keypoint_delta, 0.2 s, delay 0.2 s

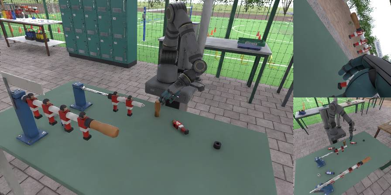R 110 422 725, -37 93 10, -75 -23 -62, 46, tips 12 10 105, 18 68 105, 3 69 105. Base. Camera 560, 2 48 87, 100 -3 0

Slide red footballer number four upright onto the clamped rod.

R508545529599506450578530458t500500500i500500500m500500500 B500500500
